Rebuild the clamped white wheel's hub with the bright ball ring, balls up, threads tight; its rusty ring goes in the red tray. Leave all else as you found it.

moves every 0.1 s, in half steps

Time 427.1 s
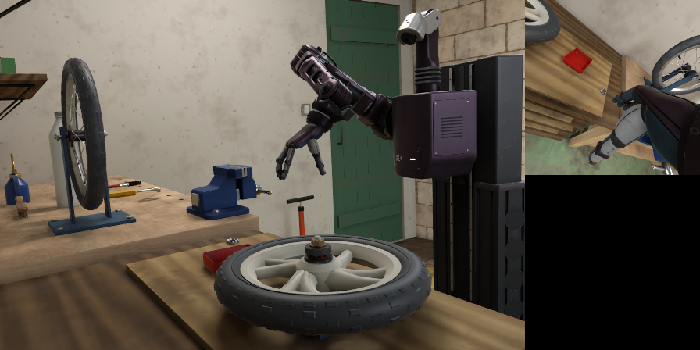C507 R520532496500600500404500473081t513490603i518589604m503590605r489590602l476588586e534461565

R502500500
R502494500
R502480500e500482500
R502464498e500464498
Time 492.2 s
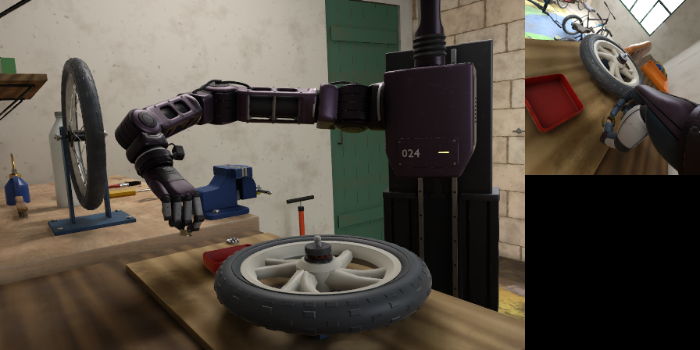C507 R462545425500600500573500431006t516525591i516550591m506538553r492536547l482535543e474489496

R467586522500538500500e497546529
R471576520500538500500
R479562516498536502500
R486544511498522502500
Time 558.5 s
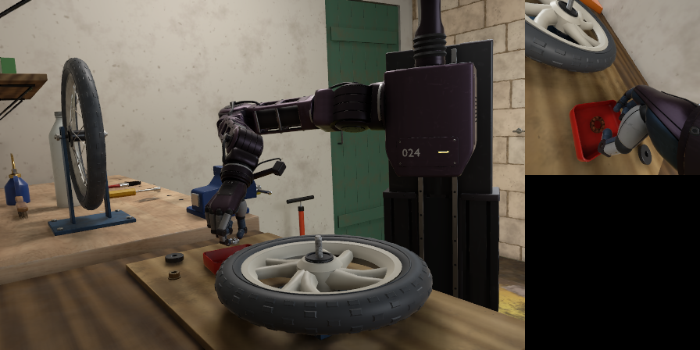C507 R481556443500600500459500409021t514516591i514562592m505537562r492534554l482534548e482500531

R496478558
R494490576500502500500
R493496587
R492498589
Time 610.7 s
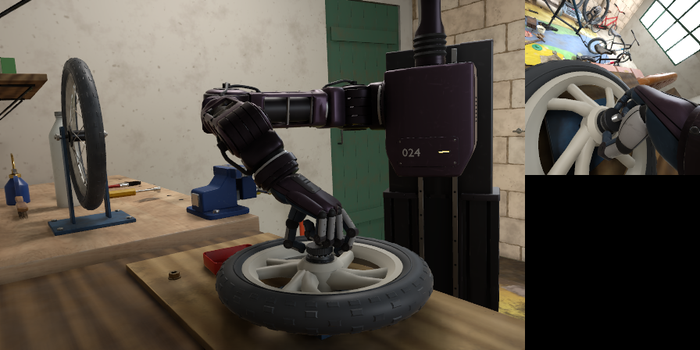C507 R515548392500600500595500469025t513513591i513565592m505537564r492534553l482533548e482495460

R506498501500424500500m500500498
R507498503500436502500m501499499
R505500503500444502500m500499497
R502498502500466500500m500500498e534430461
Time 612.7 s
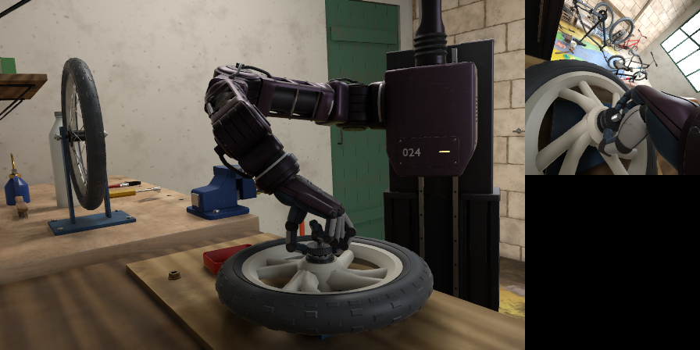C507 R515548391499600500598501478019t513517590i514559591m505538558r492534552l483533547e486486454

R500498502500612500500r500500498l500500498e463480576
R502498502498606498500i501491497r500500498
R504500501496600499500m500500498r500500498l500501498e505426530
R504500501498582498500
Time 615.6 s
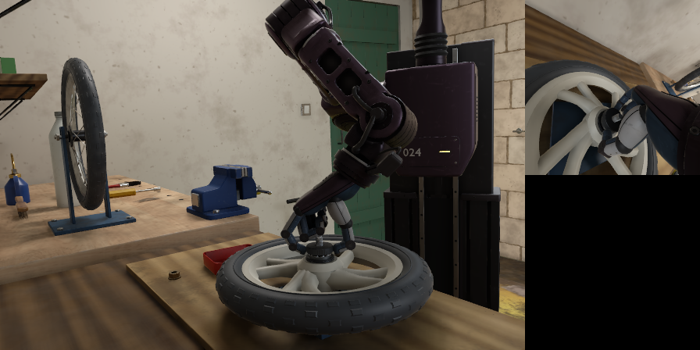C507 R515548392500600500400500507023t513515590i514563591m505538552r491536547l482535543e515462436

R500498500500400500500t499497500
R502500500500398500500t500499500i500502500m500499504r500499503l500500502e428504554
R504500499500398500500e401538569
R502500500500398498500m500498504l500499502e389566581
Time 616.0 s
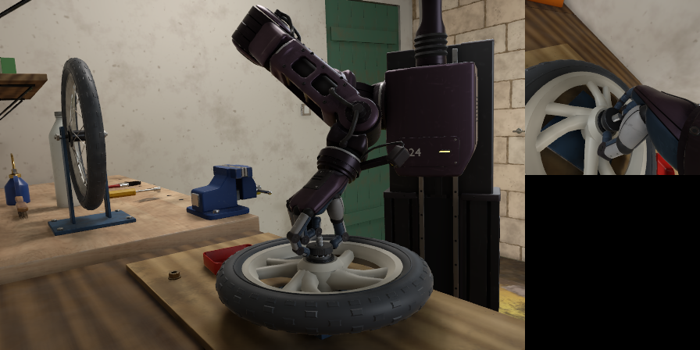C507 R515547392500600500422500437026t513513590i514565591m505537554r491535549l482535545e500463447

R502502498500400498500m500499504r500500502e394582588
R502502498500400500500m500499504l500500501e416574586
R502502498500398500500m500500504r500500502l500500501
R504504497500404500500m500501504e467524555
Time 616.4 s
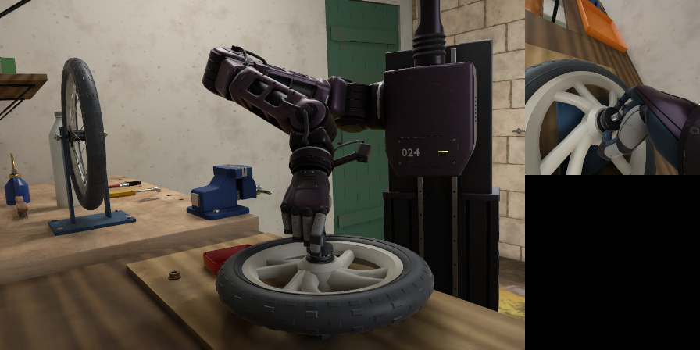C507 R515547392499600501485500401025t513513590i514565591m505536557r491535551l481534546e483476464

R504504497500416498500m500501504
R506504497500428498500m500501504r500499501l501500501
R506502497500432500500m500502505e495508507
R505502495500436500500e487546506
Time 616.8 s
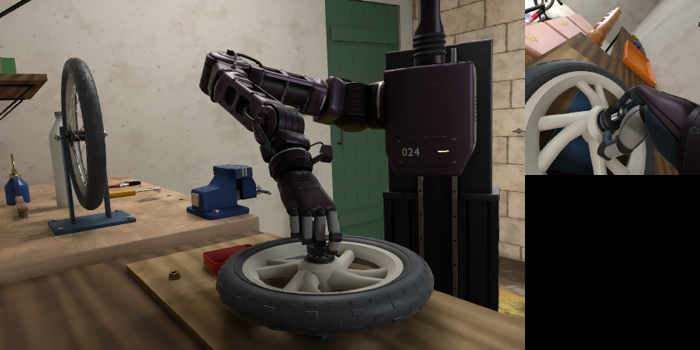C507 R515547392499600500532500405025t513513590i514565591m505536558r491534552l482534547e481477469

R506504497502436500500l500499501e483576505
R506504501502430500500
R504502501502414500500
R504500501500404500500m500501501
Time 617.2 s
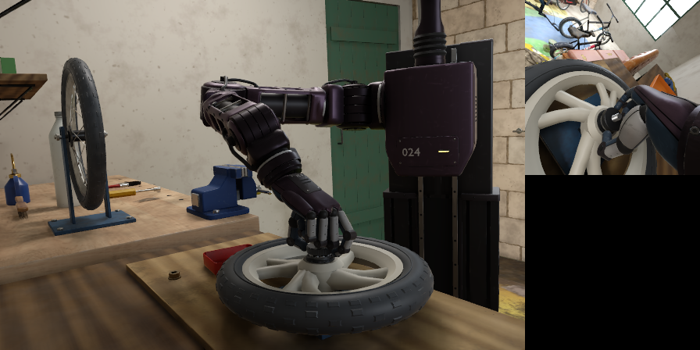C507 R515548392499600500582501442026t513513590i514565591m505538562r491534553l482533548e479490467

R504500501500396498500e527536436
R504498501500404498500
R506498501500424500500
R505500503500436502500m500500499
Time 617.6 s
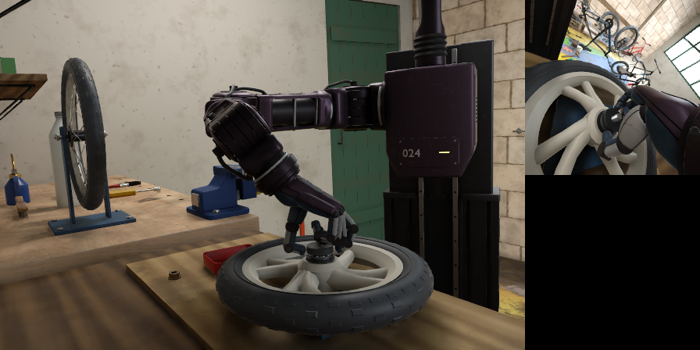C507 R516548392501600500600499502026t513513590i514565591m505538562r491534553l482533548e485496455

R505500503500442502500
R502498502500464502500m501500498e535432457
R500496500498488502500m501499498
Rm500499499
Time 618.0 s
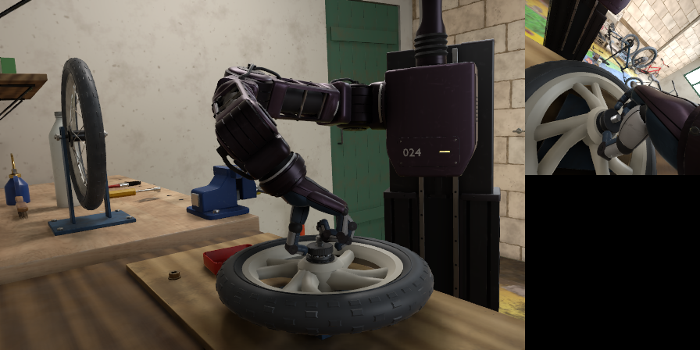C507 R516547392500600500597500524026t513513590i514565591m506538560r491534553l482533548e491487447

Rm500499499
Rt501504500i500495500m500498502r500500503l501500502
R500500502500502500500t501508500
Rt500506499i500494498m500499501r500500501l500500501
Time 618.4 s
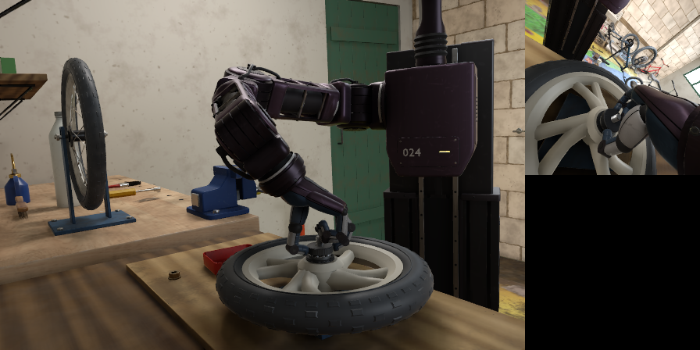C507 R516547392500600500597500524020t514516591i514561591m506537562r491534555l482533549e491487447

R502500502500504500500t501512497i502490496m500500497r500500498l500500498
Rt502517494i503485493m500500497
R502500502500504500500t501515496i502487495r500500498
R503498504500508500500m500500497r500500498l501501498
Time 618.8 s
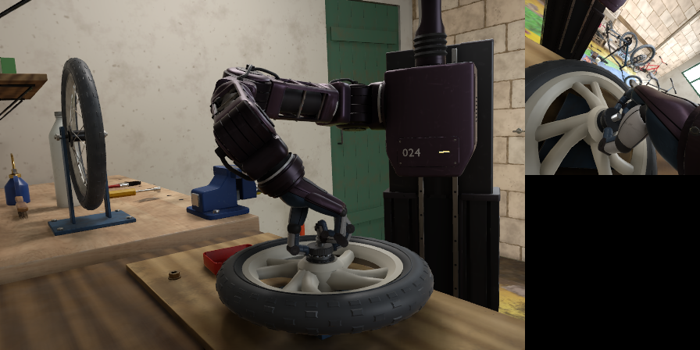C507 R515548392500600500598500521018t514518590i514560590m506537559r491534553l482533547e491488447

R502498502500538500500r500500498
R502500502500574500500r500500498l501501498
R500500502498594500500t502516495i503487495m500500497r500500498l500500498
R500500502500598500500i502487495r500500498
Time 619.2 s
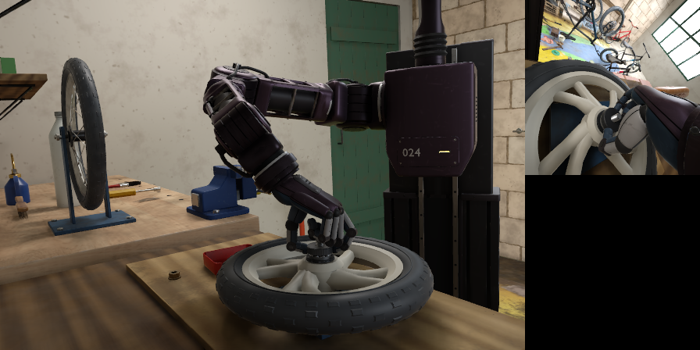C507 R515548391499600500595501468018t513518590i515560590m505538557r492534550l482534545e484485457

R500500502500598500500m500500498r500501498l500500498e473474564
R502500502498598498500t503519493i502483493m500500498r500501498
R504498501498576498500
R504498501498552498500e517438503
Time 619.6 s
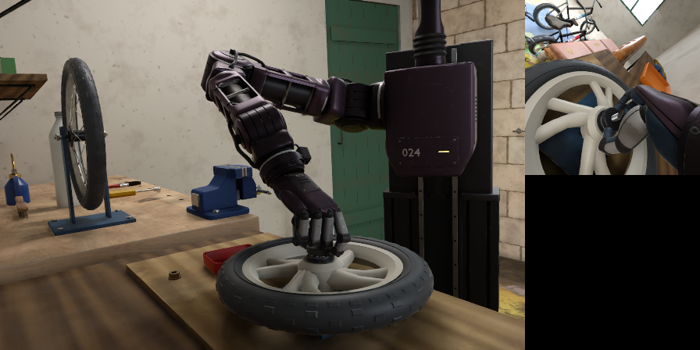C507 R515548392500600500559500419018t513518590i514559590m505539554r492535548l482534543e482477466

R504500501498540500500
R504500501500536500500m500499498r500501499l500501500e534436484
R502500502500536500500e528454485
R502500502500538502500e515474493
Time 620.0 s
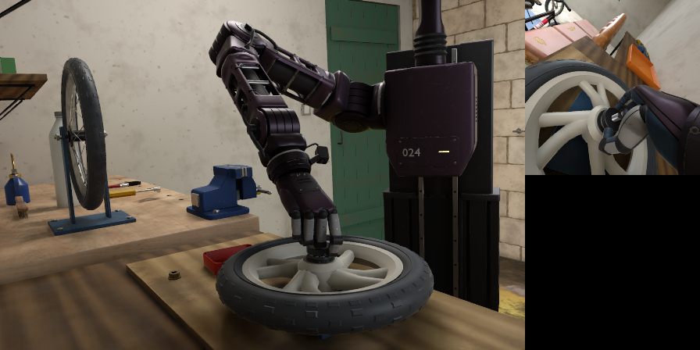C507 R515548392500600500535500406017t513518590i514560590m505538552r492535547l482535543e488465463

R504500501500538500500e499498504
R504500501500540500500e480528514
R504500501500540500500e471548518
R502500500500542502500e474552511
